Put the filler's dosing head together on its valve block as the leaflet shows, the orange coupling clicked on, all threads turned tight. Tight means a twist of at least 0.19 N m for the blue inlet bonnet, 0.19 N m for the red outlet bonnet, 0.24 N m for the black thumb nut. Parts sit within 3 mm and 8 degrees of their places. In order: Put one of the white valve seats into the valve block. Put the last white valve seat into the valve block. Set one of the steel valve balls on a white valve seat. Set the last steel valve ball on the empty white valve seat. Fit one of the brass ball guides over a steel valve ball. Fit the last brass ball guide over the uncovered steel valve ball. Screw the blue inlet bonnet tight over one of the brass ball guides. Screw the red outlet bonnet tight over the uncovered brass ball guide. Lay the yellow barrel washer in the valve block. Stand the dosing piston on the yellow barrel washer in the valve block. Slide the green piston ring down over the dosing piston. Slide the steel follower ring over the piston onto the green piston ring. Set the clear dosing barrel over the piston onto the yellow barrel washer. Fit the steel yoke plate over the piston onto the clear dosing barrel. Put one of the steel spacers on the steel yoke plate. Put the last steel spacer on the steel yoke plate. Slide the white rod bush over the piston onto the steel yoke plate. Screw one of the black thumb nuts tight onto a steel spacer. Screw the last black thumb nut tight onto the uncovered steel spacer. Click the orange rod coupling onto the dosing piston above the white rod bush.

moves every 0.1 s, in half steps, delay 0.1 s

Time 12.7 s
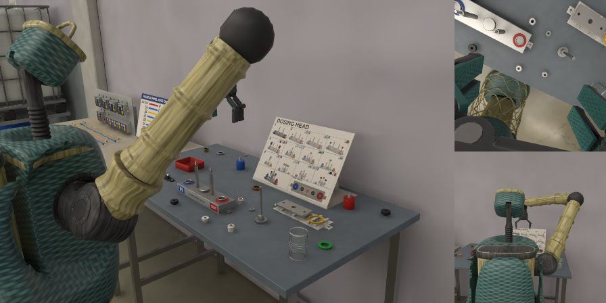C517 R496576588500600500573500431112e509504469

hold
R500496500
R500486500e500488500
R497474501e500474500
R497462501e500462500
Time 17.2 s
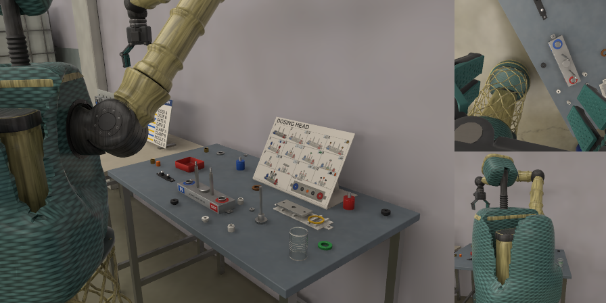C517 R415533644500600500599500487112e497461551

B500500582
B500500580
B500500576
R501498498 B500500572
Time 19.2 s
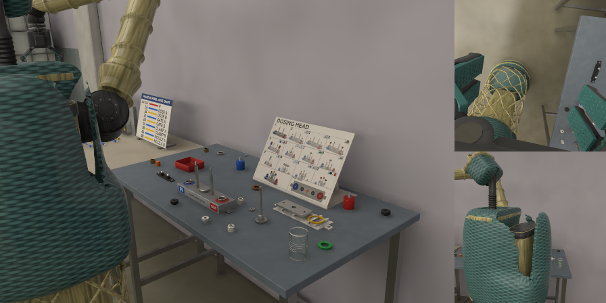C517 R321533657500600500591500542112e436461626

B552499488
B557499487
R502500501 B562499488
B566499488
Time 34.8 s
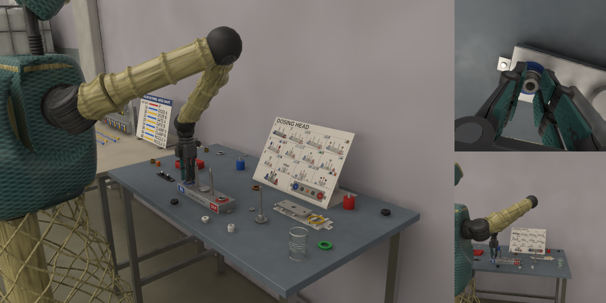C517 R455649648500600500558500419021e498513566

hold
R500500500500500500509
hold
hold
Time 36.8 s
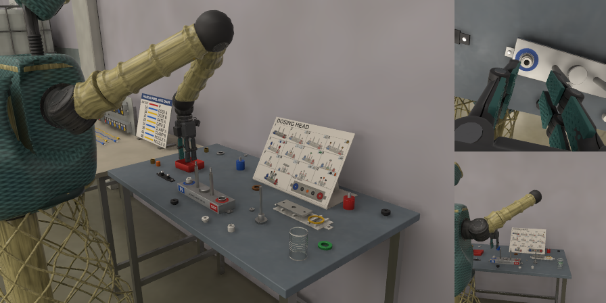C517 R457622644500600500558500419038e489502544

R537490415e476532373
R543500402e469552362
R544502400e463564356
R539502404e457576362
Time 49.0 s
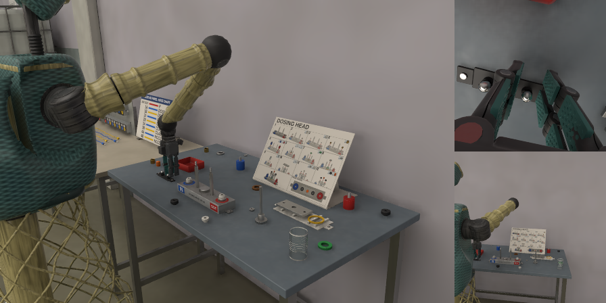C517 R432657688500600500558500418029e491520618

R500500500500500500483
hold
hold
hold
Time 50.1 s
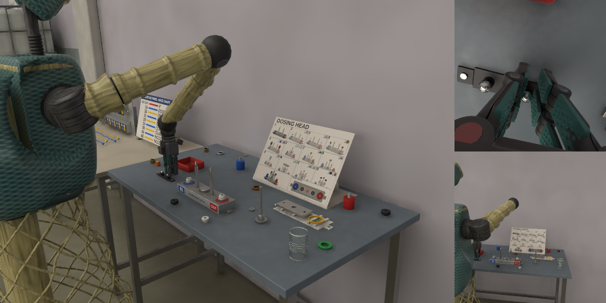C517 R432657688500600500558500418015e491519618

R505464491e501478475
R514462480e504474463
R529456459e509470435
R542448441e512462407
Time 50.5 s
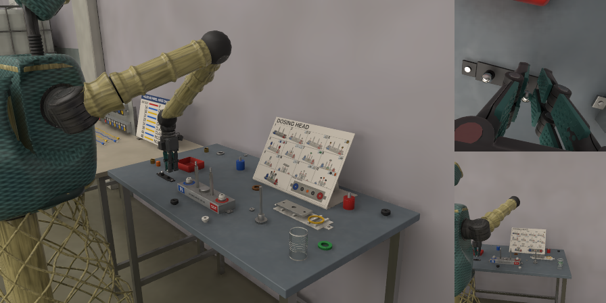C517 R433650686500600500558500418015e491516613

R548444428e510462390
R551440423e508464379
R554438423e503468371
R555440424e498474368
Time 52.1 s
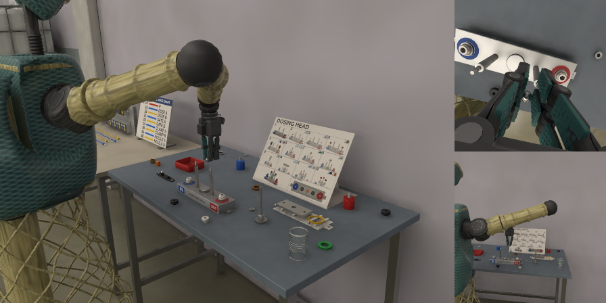C517 R483618618499600501558501419015e480523503

R540560445e482562456
R531580460e495548478
R520580475e504528498
R513568482e504518500
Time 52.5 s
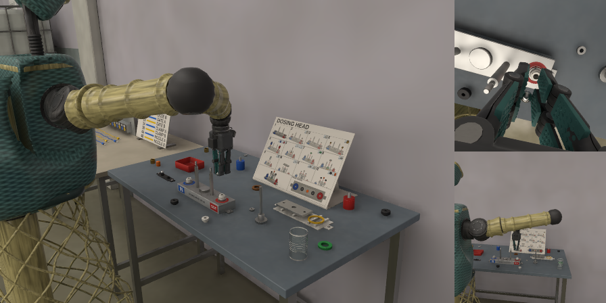C517 R493632605499600500558501419015e476537492

R506546490
R500528496
R500512500
hold
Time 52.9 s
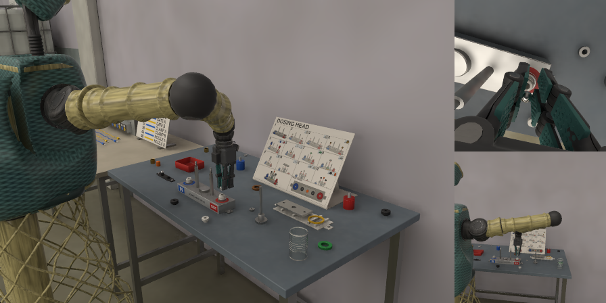C517 R494641603500600500558500419015e477538492

hold
hold
R498504503
R498508503
R498514503
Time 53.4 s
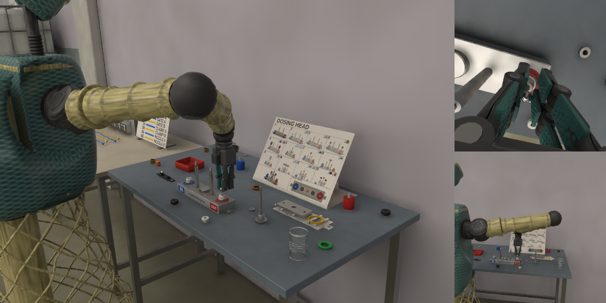C517 R494642603500600500558500419015e478538493

R499516502
R500514500
R500510500
R499506502
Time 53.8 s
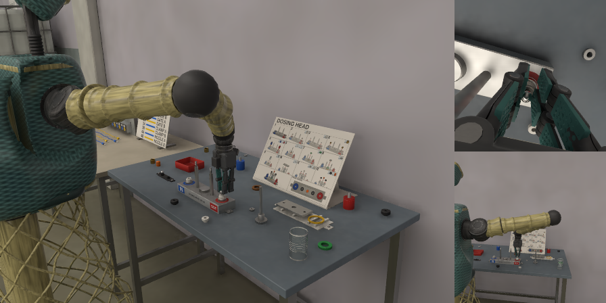C517 R494645603500600500558500419015e479537495

hold
hold
R500500500500500500509
hold
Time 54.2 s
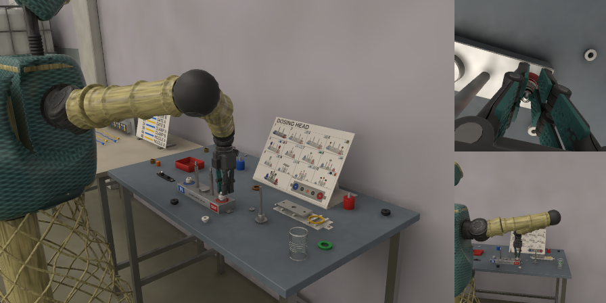C517 R494646603500600500558500419015e479537495

hold
hold
hold
hold
R499486502
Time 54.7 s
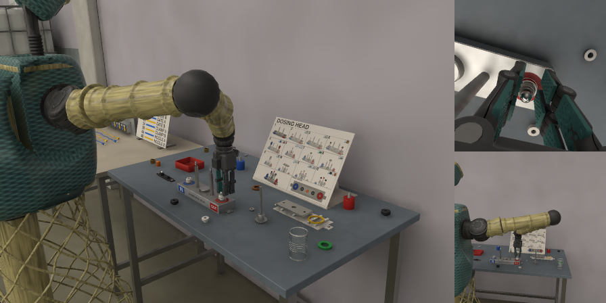C517 R495646603500600500558500419024e479537495

R498470503
R495444504
R492422509500500500506e485500479
R488410516
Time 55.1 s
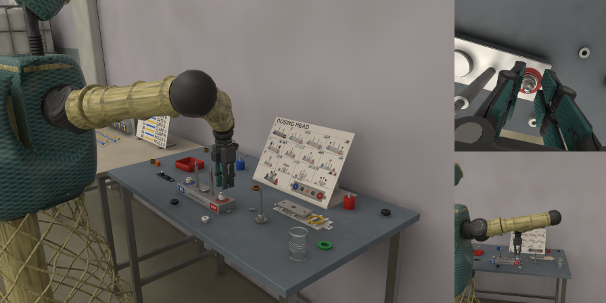C517 R494635604500600500558500419027e476537492

R483414525
R472432542
R460454558
R448478574e535424582
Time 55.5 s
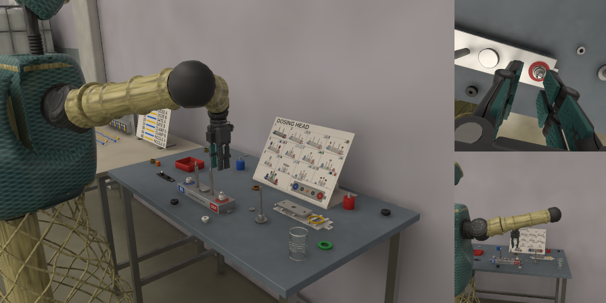C517 R488620612500600500558500419030e478527498

R441494583500502500500e541428599
R437498588e541432614
R436498590e537436620
R435502592e532446625
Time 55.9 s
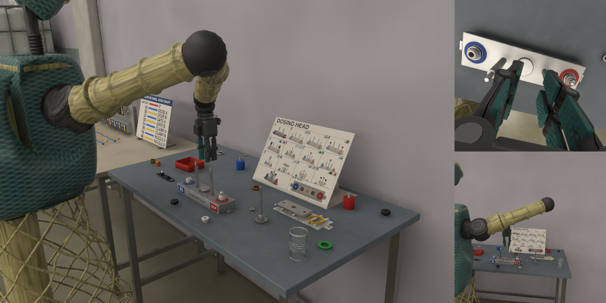C517 R475619630501600499558499418030e486511522

R435504592e529454627
R436510590e525464629
R436516590e521474632
R437526588e518486630
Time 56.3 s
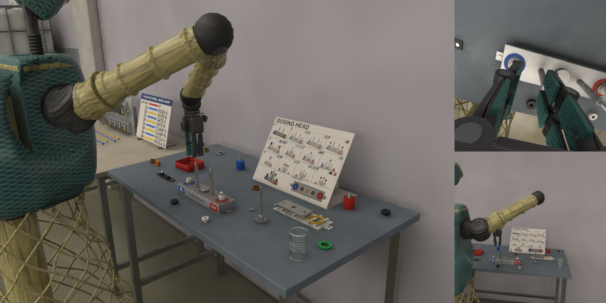C517 R462621647500600499558499418030e490504543

R439532585e511494633
R441538583e508504633
R442542584501500498500e506512634
R442544584e500518631
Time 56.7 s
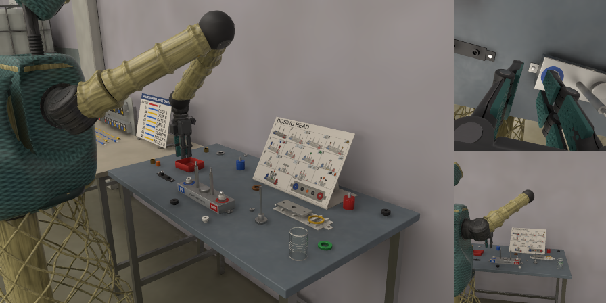C517 R447629667501600499558499418030e493502580

R441544586e495524628
R439544585e488524624
R442544582e483526618
R444542581e481530610
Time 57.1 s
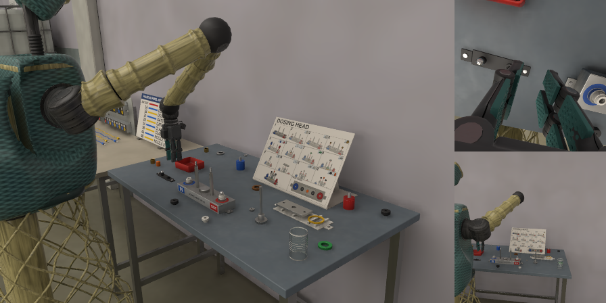C517 R434639684501600499558499418030e490507608

R449538577e481534598
R456534565
R467530548
R481526528
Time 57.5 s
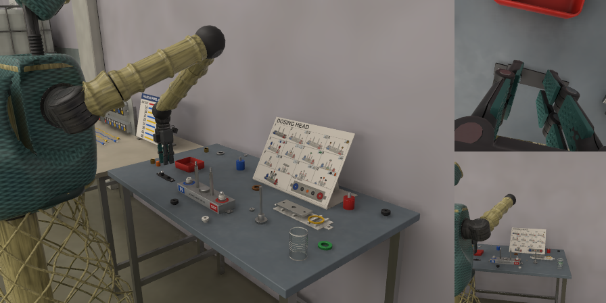C517 R424646698500600499558499418030e485513626

R491520511
R499512502
hold
hold
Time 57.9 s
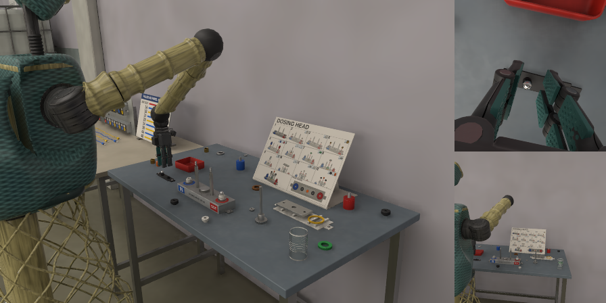C517 R423649699500600500558500418030e484515629

R499498502
R499500502
R500506500
R500514500e502512504
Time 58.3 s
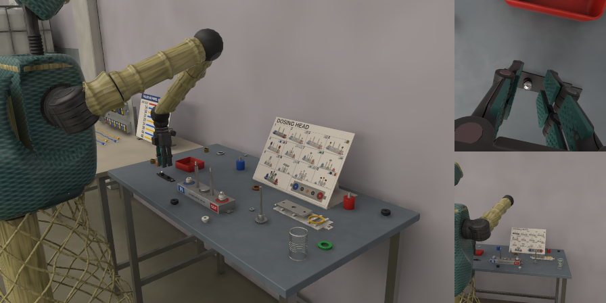C517 R423649699500600500558500418030e484515629

R500526500e506522506
R500534500
R500528500
R500518500
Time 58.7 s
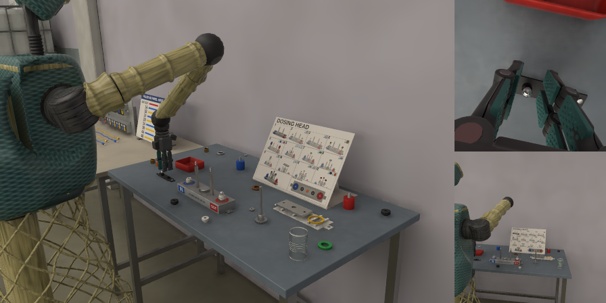C517 R424655699500600500558500418030e484519631

R498508499
hold
hold
R500500500500502500482
hold
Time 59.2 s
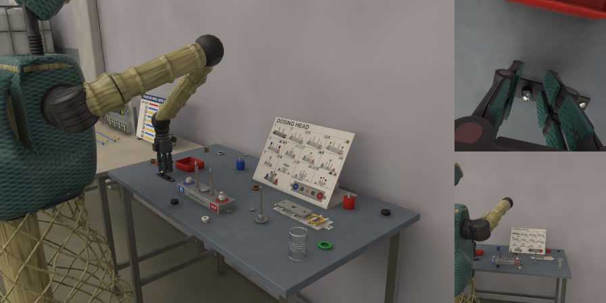C517 R423656699500600500558500418030e484520632

R500500500500500500500
hold
hold
hold
R498488499
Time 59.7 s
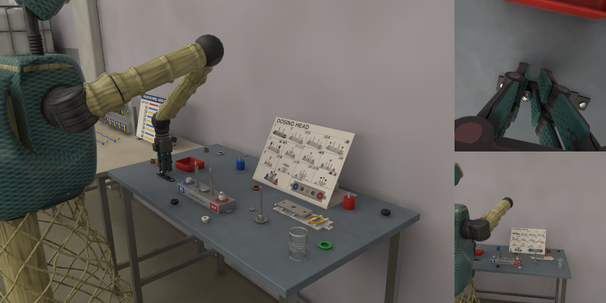C517 R423657699500600500557500418015e484520632

R498476499
R504470493e506484478
R512470484
R528472465
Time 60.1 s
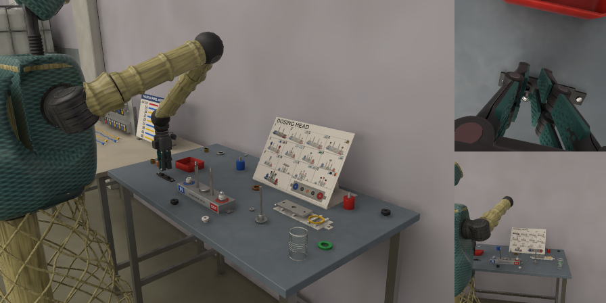C517 R424652698500600500557500418015e485516627

R540472445e523474427
R551470428e529478405
R558470418e527476393
R561474418e522476390
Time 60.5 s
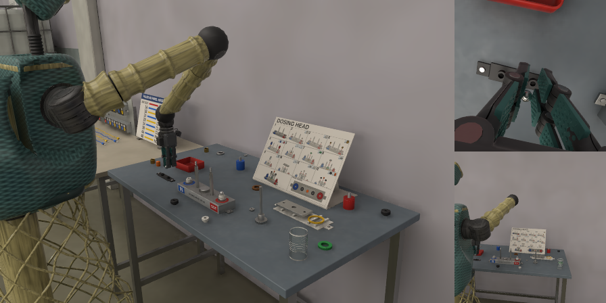C517 R434646686500600500557500418015e491511608

R562478416e520480386
R562480416e516484384
R561482415497498501500e511486381
R558486418e506492385
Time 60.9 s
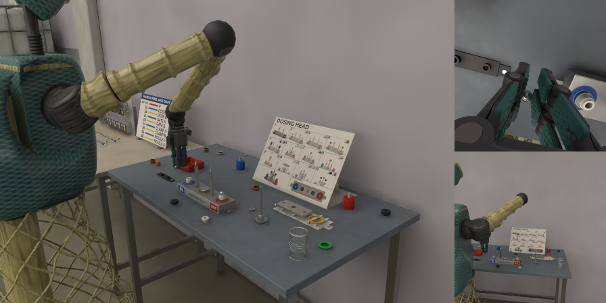C517 R448641668500600501557500418015e495508583

R553488427e502498396
R544494442
R530502458
R516510477
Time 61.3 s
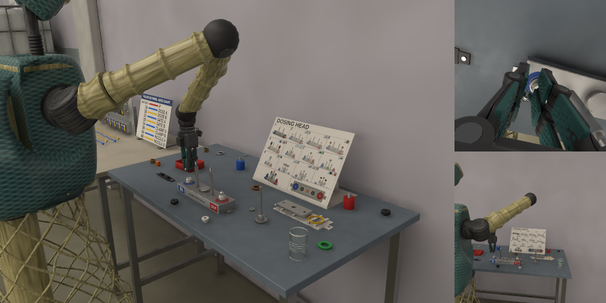C517 R459639653500600500558500419015e495508564

R508514491
R504512498
hold
hold
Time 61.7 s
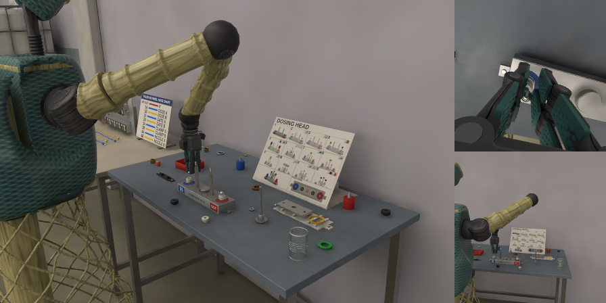C517 R460641651500600499558500419015e496509564

hold
R495502501
R491506499
R491512499
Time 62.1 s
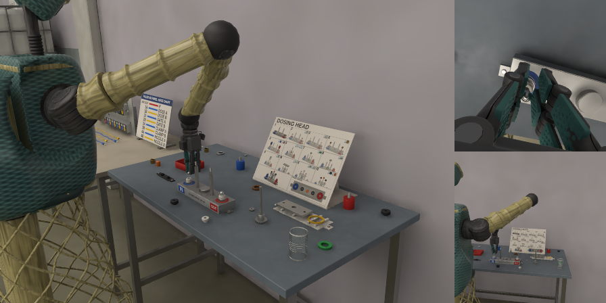C517 R460642651500600499558500419015e496509564

R496518500e508516507
R500518500
R500514500
R500508500
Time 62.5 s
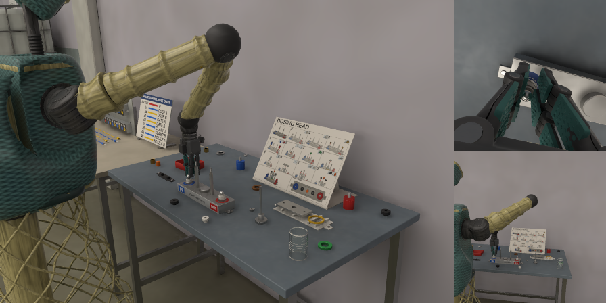C517 R459646651500600499558500419015e497511566

hold
hold
R499502502503500499510
R499502502503500499509
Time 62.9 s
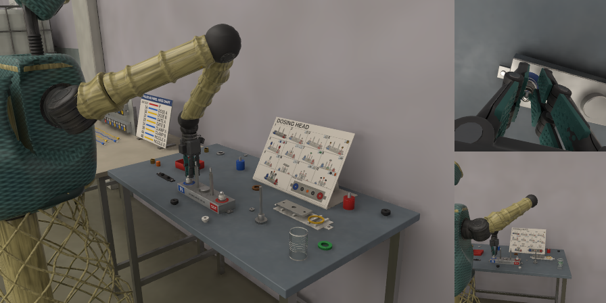C517 R459646651500600500558500419017e497511566

R500502500500500500500
hold
hold
hold
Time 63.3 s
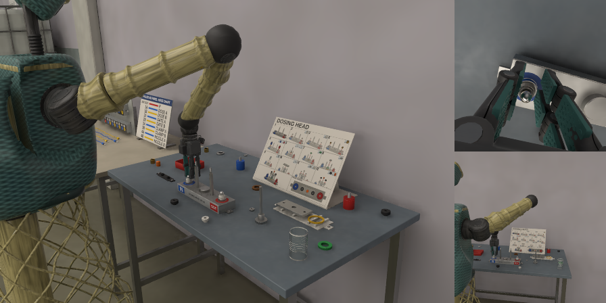C517 R459646651500600500558500419024e497512566

R497486501
R497472501
R497464505
R492468509500500500516
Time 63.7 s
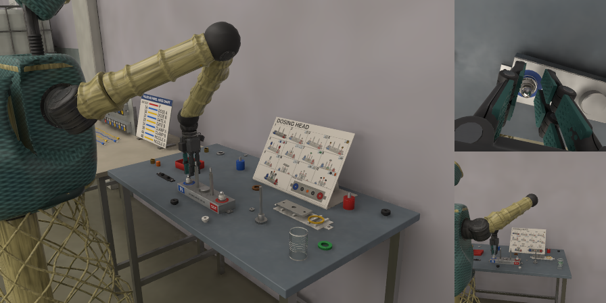C517 R459641651500600500558500419024e496508564

R482478529e496488526
R471488552e500494558
R456494576e498494592
R445494591e493492612
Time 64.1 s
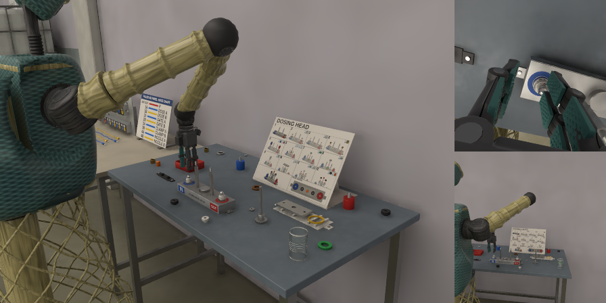C517 R453638661500600500558500419040e495506576

R442494596e488496617
R442496596e482498615
R443502599e478502615
R443506599e474508613
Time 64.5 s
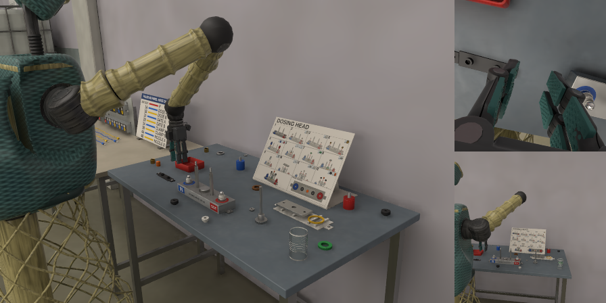C517 R440637682500600499558499419040e490505602

R441508598e473514607
R441510598e472522605
R442510596e468520600
R444510597503502499500e463520597
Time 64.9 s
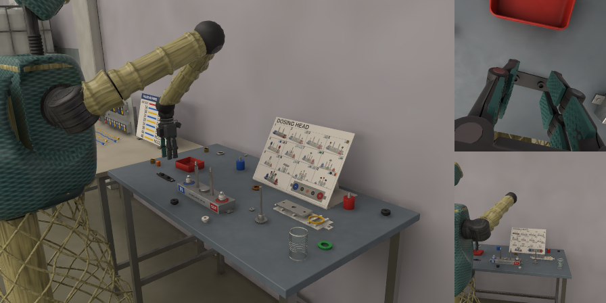C517 R427639702500600499558499419040e484509625

R443510599e459524595
R442512596e457528591
R445514595e455530587
R445518595e451532585
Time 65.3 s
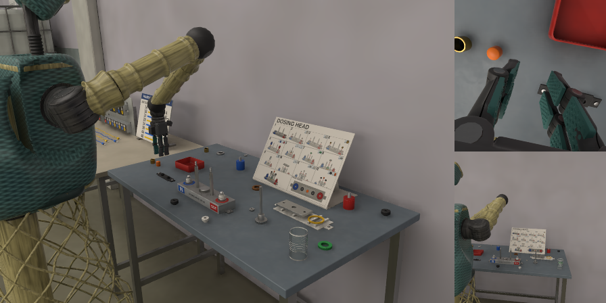C517 R414642723500600499557499418040e474515645

R447520592e451536581
R448524586e454540573
R458522570e460534558
R471520552e469530544
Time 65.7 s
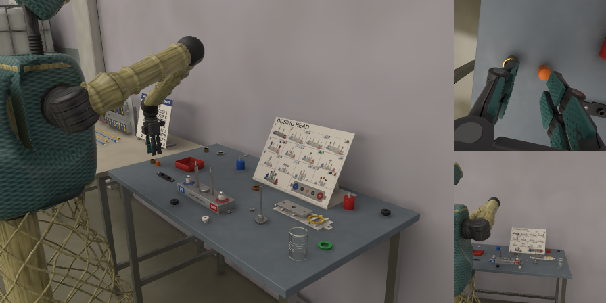C517 R403647741500600499557499418040e463523661

R484518530
R494518510
R501510503
R502504501
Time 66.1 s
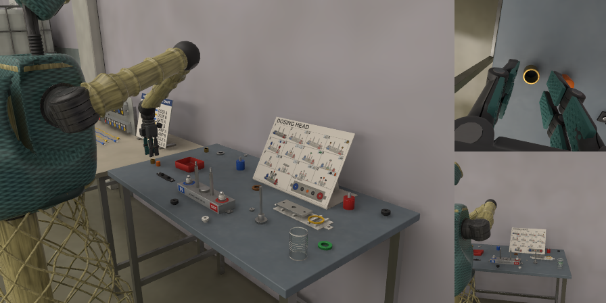C517 R400650745500600500557500418040e461526664

hold
hold
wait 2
R501500498
hold
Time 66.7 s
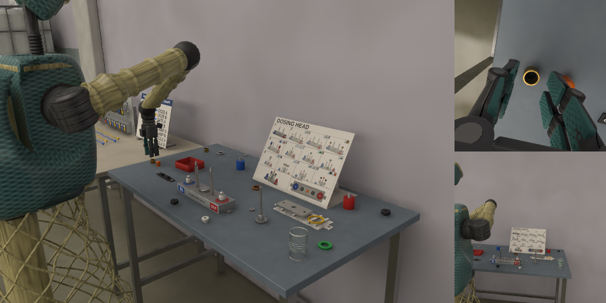C517 R401650745500600500557500418040e461526664

R501500498
hold
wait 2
R500508500
R500516500
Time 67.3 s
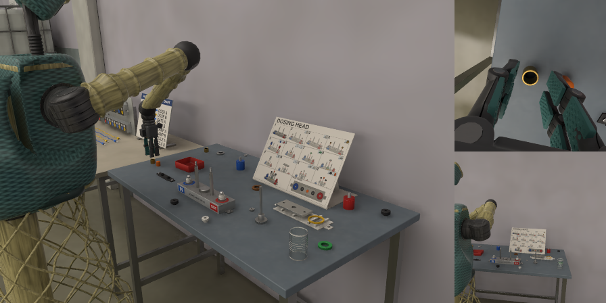C517 R401651745500600500557500418040e461526664

R498530499
R498536499e499526509
R498532499
R500522500
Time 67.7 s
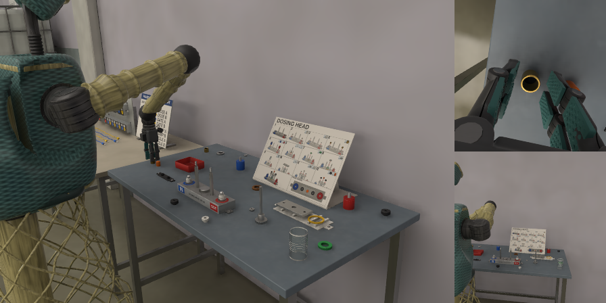C517 R401658745500600500557500418040e461530666

R500512500
hold
hold
R500498500500500500480
hold
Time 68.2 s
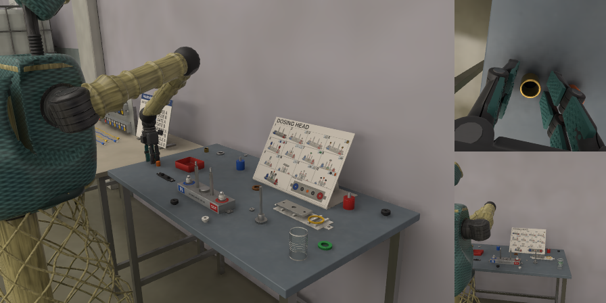C517 R401659745500600500557500418040e460531667

hold
R498500499
hold
hold
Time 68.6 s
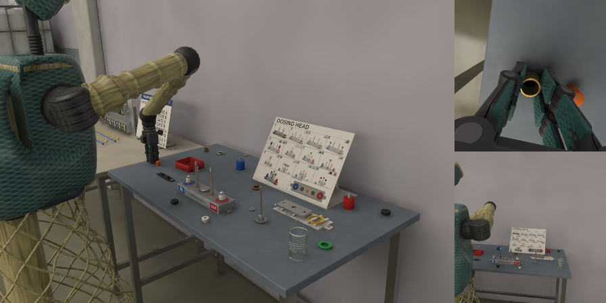C517 R401659745500600500557500418022e460531667

R500500500500500500497
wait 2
R500488500
R500474500
R502458497e506476487
R504448489e510468480
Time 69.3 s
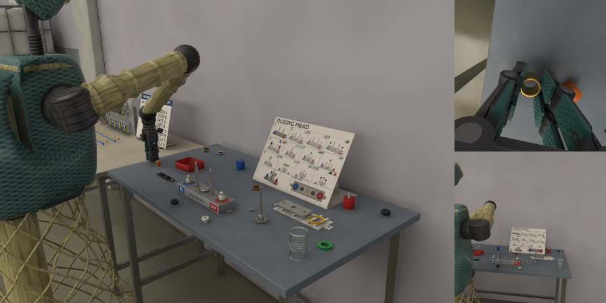C517 R401654744500600500557500418022e461528665

R513456475e518468471
R522472460e526474464
R533482438e536474452
R543484421e542468439
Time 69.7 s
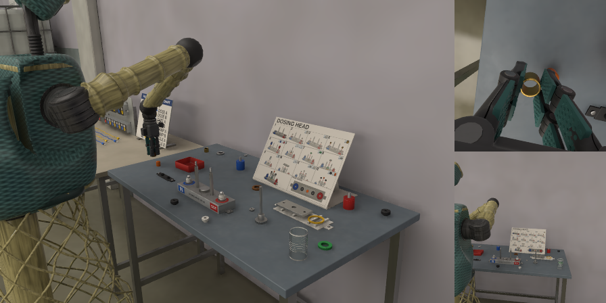C517 R406647736500600500557500418022e466521657

R548484412e545468429
R549484411e546470423
R549484408e542470423
R549484408e540470419
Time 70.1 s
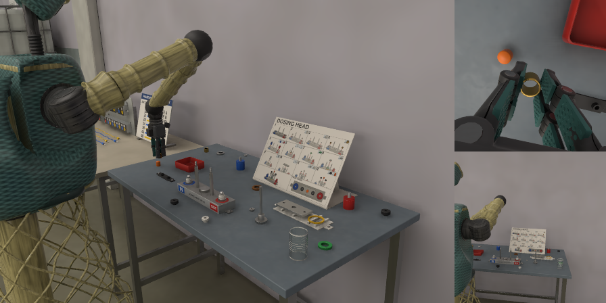C517 R415644719500600501557501418022e474515645

R549484408e537472415
R550484409497498501500e537476412
R550484409e534476408
R550484409e532478405
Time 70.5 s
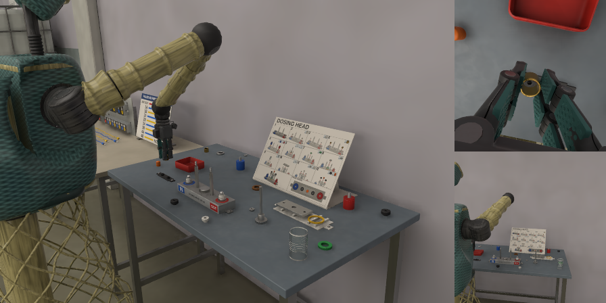C517 R428640697500600501558501419022e485508621

R549484408e528480400
R549484408e525482396
R550486406e522486394
R550486409e518488389
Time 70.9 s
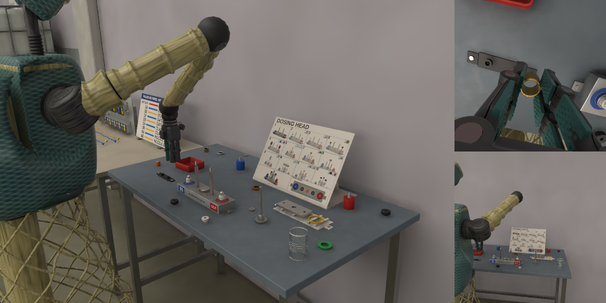C517 R437637680500600501558501419022e490505604

R549488408e514494387
R549492408e510498387
R547496414e506502394
R542500423e502506403
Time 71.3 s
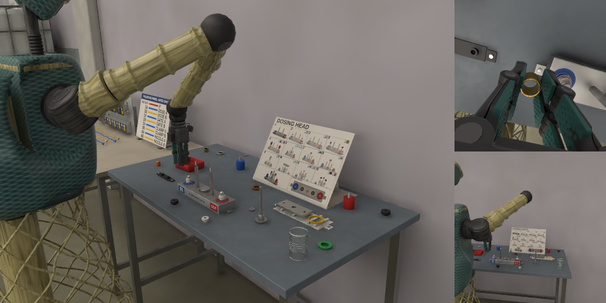C517 R449635658500600501558501419022e494504573

R533502441e500506423
R524506456e500508446
R514512476
R506514490
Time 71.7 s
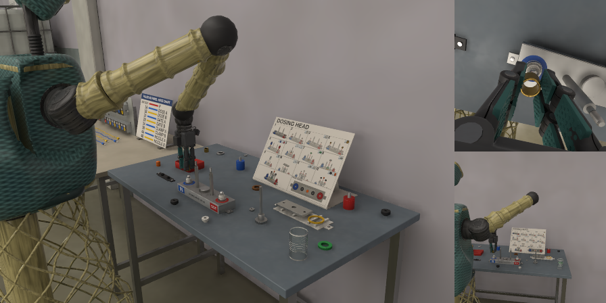C517 R455636648500600500558500419022e494506560

R501510498
hold
hold
hold
